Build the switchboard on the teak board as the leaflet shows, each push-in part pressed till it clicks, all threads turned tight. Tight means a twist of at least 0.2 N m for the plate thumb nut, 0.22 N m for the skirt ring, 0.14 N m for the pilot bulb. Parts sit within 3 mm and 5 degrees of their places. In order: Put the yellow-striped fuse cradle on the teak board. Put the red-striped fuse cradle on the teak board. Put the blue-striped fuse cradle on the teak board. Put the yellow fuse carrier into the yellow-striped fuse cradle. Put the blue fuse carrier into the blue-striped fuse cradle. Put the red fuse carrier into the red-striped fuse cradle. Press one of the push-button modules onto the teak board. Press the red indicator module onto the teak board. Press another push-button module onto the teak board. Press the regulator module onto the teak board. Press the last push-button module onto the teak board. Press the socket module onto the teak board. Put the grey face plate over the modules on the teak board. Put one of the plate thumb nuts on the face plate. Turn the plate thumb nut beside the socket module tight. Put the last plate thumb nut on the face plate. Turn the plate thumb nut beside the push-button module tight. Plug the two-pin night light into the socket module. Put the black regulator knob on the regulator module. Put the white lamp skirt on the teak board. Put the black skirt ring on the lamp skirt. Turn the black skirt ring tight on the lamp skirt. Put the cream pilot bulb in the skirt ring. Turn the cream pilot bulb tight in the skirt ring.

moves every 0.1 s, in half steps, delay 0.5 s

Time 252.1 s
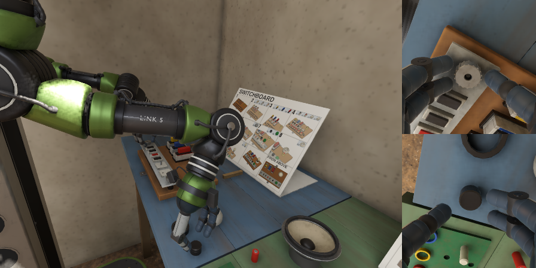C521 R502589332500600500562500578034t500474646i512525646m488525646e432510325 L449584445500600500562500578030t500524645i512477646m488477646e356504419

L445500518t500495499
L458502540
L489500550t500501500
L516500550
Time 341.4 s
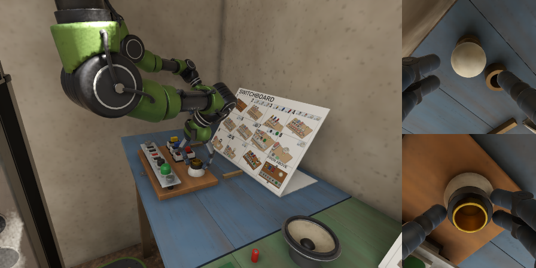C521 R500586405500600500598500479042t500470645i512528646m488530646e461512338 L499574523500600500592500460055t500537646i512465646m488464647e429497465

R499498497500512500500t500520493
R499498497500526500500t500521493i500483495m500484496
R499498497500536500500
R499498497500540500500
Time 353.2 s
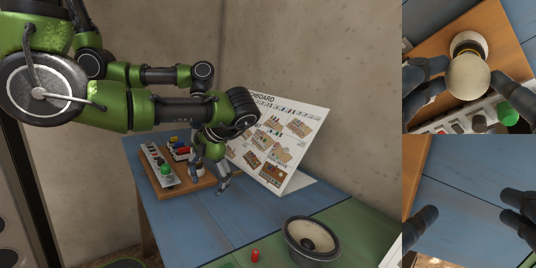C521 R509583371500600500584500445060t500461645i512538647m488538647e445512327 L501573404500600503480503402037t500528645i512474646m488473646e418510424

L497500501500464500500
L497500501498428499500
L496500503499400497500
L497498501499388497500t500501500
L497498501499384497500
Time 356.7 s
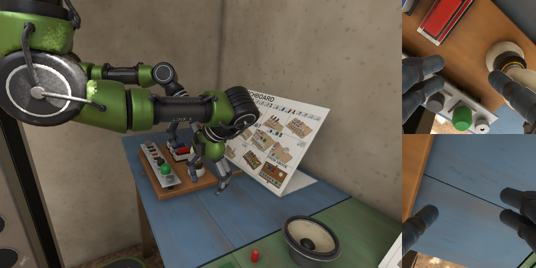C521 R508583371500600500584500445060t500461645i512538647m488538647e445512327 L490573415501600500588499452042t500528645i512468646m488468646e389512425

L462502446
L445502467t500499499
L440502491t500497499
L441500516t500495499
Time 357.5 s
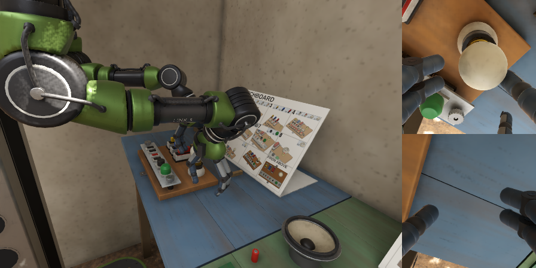C521 R508583370500600500584501445060t500461645i512538647m488538647e445512327 L495574403500600500588500452053t500539646i512468646m488468646e394513425

L538502559
L556504536t500502501
L563504513t500504501
L561502485t500505502
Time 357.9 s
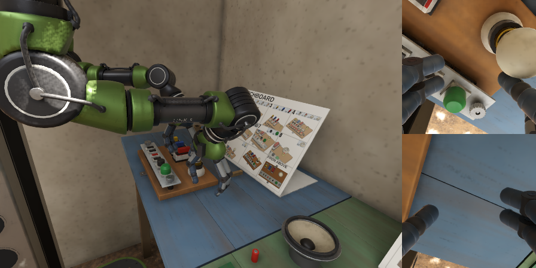C521 R508583370500600500584501445060t500461645i512538647m488538647e445512327 L486574405500600500587500451050t500535646i512468646m488468646e386512426

L549500464t500506501
L532500444
L513500437t500508501
L502502445
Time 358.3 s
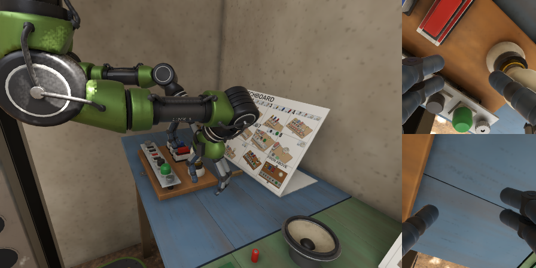C521 R508583371500600500584500445060t500461645i512538647m488538647e445512327 L490574415501600500588499452042t500527644i512468646m488468646e388512425

L504500464
Lt500499500
L507498495t500497500
hold
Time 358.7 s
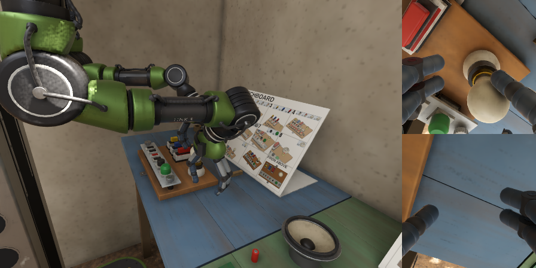C521 R509583371500600500584500445060t500461645i512538647m488538647e445512327 L499574412500600500588500453047t500532645i512468646m488468646e397513425

hold
hold
hold
L490498502
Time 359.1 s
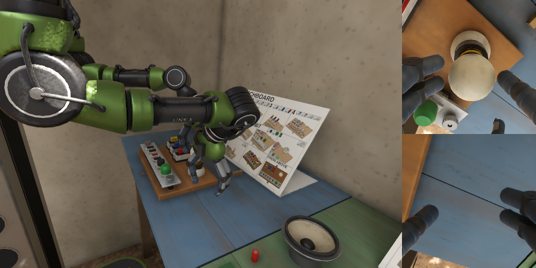C521 R508583370500600500584500445060t500461645i512538647m488538647e445512327 L500574405500600500588500452051t500537646i512468646m488468646e399513425

L484498501
L470498492
L459498480
L445500480t500498499
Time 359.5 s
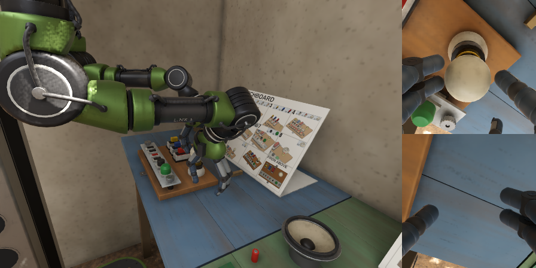C521 R509583371500600500584500445060t500461645i512538647m488538647e445512327 L501574405500600500588500452048t500534646i512468646m488468646e400513425

L437502492
L438502514t500495499
L445502535t500494499
L465502554t500493499
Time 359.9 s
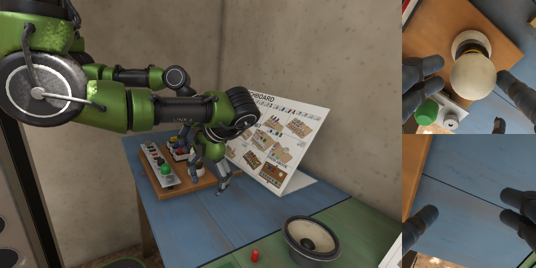C521 R508583371500600500584500445060t500461645i512538647m488538647e445512327 L499574405500600500588500452049t500535646i512468646m488468646e398513425

L487502567t500493499
L517502566t500497500
L535500555
L553484533t500503501
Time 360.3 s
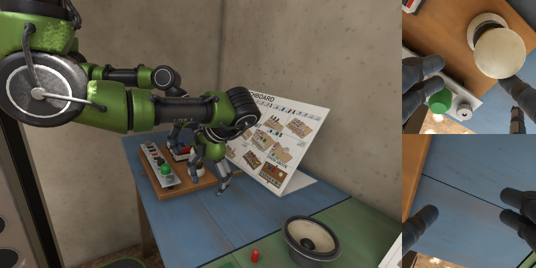C521 R509583370499600500584501445060t500461645i512538647m488538647e445512327 L491574402500600500588500452052t500537646i512468646m488468646e390512426

L561468512t500505501
L558464486t500505501
L551476465t500505501
L533498445
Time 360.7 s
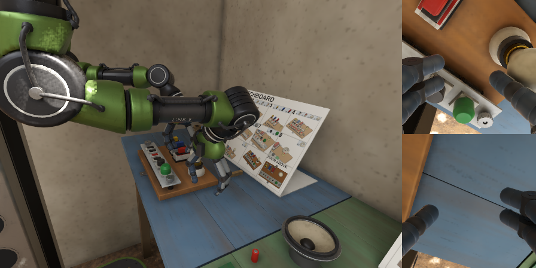C521 R508583371500600500584500445060t500461645i512538647m488538647e445512327 L487574411500600500588499452042t500528644i512468646m488468646e385512426

L521512439t500501500
L510524452
L502528472
L501522489
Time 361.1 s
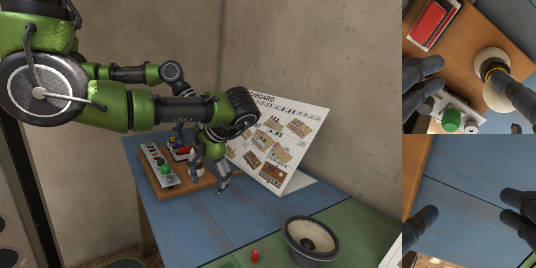C521 R509583371500600500584500445060t500461645i512538647m488538647e445512327 L496571415500600500588500452045t500531645i512468646m488468646e394513425

L497512496
L498504499
hold
hold
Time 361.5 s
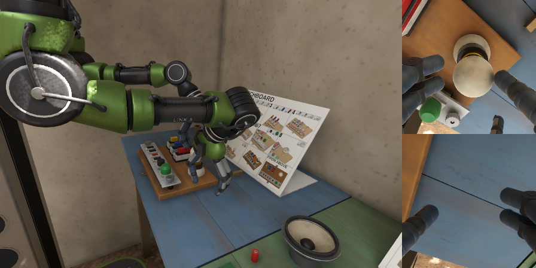C521 R508583371500600500584500445060t500461645i512538647m488538647e445512327 L500572406500600500588500452048t500533646i512468646m488468646e399513425

hold
Lt500498500i500501501m500502500
Lt500494499i500504500m500504500
L497498501500492500500t500498500i500501500m500501500
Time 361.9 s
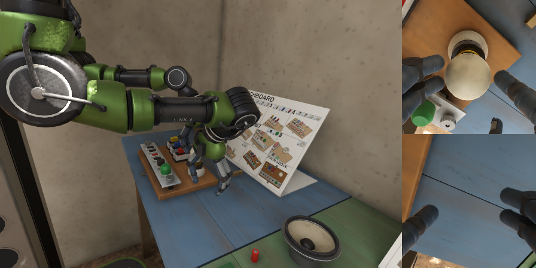C521 R508583371500600500584500445060t500461645i512538647m488538647e445512327 L501575404500600500588500452048t500533645i512468646m488468646e400513425

L497498501500482500500t500497500i500503500m500503500
L497498501500482500500t500496500i500504500m500505500
hold
L498500499t500501500i500505500m500505500
Lt500498500i500501500m500502500
Lt500491498i500506499m500506499
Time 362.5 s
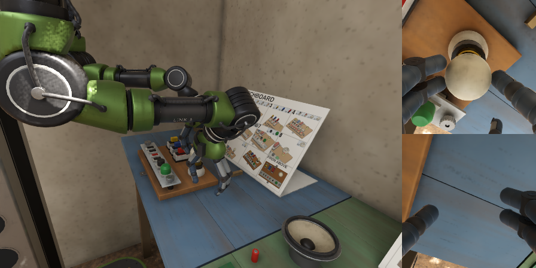C521 R508583371500600500584500445060t500461645i512538647m488538647e445512327 L501575405500600500589500454042t500530645i512470646m488471646e400513425

Lt500484495i500510497m500510497
Lt500483494i500512496m500512496
Lt500483495i500512497m500513496
L497498501500512500500
L497498501500524500500
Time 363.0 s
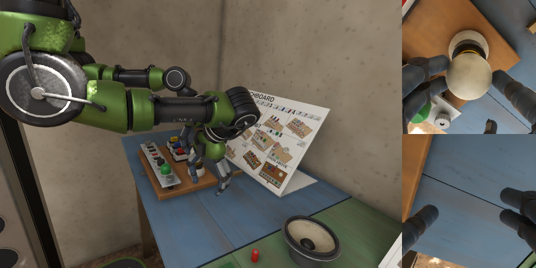C521 R508583371500600500584500445060t500461645i512538647m488538647e445512327 L500575405500600500592500460039t500530646i512473647m488474647e399513425

L497498501500534500500i500513497
L497500501500536500500
L497500501501538498500
L497498501500538500500
L497498501500538500500
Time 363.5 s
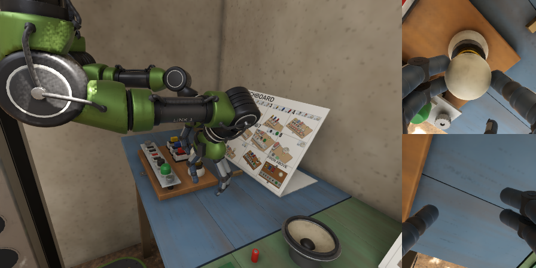C521 R509583371500600500584500445060t500461645i512538647m488538647e445512327 L501575404500600500591500457036t500527645i512474646m488474646e399513425

L497498501500538500500
L498498499498540499500
L497498501498540499500
L497498501498540499500
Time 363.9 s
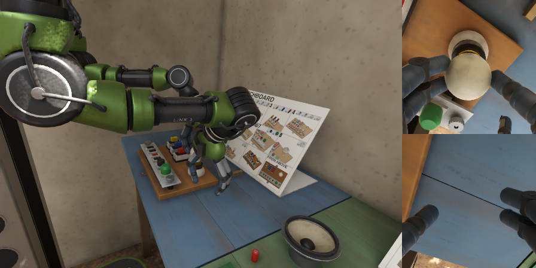C521 R508583370500600500584500445060t500461645i512538647m488538647e445512327 L500575404500600501580500440036t500527645i512474646m488474646e401513424

L497498501500538500500
L498498499500538500500
L498498499500538500500
L498498499500538500500
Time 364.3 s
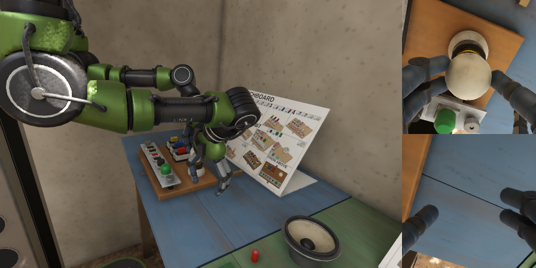C521 R509583370500600500584500445060t500461645i512538647m488538647e445512327 L500575404500600500566500425036t500527645i512474646m488474646e403512424

L497498501500538500500
L497498501500538500500
L497498501500538500500
L497498501500538500500
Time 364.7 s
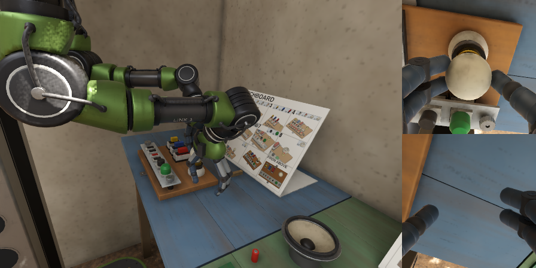C521 R509583371500600500584500445060t500461645i512538647m488538647e445512327 L500575404500600500548500412036t500527645i512474646m488474646e405512424

L497498501500540500500
L497498501499540502500
L497498501499540502500
L497498501499538502500
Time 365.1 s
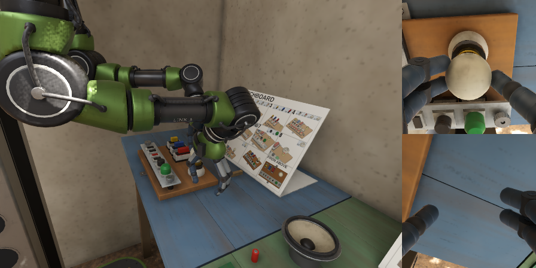C521 R508583371500600500584500445060t500461645i512538647m488538647e445512327 L500575404500600500529500404036t500527645i512474646m488474646e409512424

L498498499500538500500
L498498499500538500500
L497498501500536500500t500488497i500509498m500510498
L497498501500526500500t500496499i500503499m500503499
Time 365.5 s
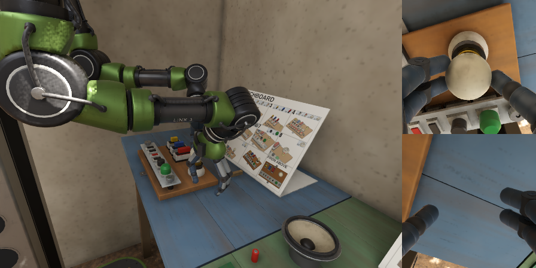C521 R508583371500600500584500445060t500461645i512538647m488538647e445512327 L500575404500600500507500400036t500527645i512474646m488474646e412511424

Lt500501500i500499500m500499500
Lt500502500i500498500m500498500
Lt500503500i500497500m500497500
hold
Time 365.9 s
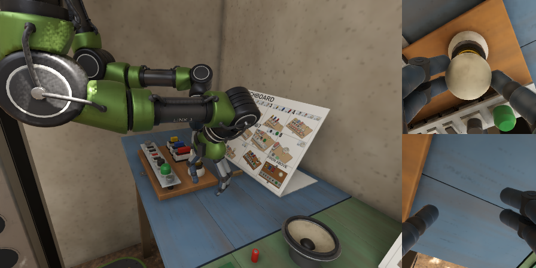C521 R509583371500600500584500445060t500461645i512538647m488538647e445512327 L500575404500600500486500401036t500527645i512474646m488474646e416511424

Lm500498500
Li500498500m500498500
hold
hold
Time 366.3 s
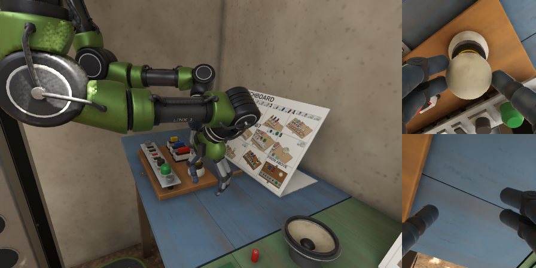C521 R508583371500600500584500445060t500461645i512538647m488538647e445512327 L500575405500600500477500403042t500530645i512472647m488472646e418510424

L498500499500502500500m500499500
L498500499500496500500
L498500499500464500500
L498498499500424500500
L497498501500394500500
L497498501499380497500
L497500501499376497500
L498500499499374497500
L498498499499372497500
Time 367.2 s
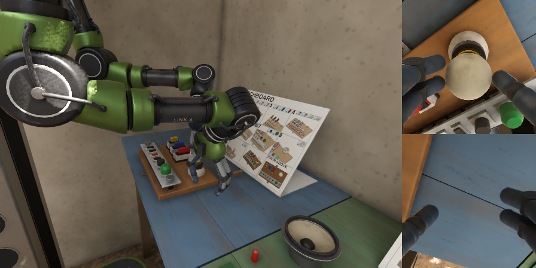C521 R509583371500600500584500445060t500461645i512538647m488538647e445512327 L500575404500600501481501402045t500531645i512470647m488469646e418510424

L500498500499380497500t500497500i500504500m500504500
L501498498500412496500t500501500i500505500m500505500
Li500505500
Li500505500m500505500
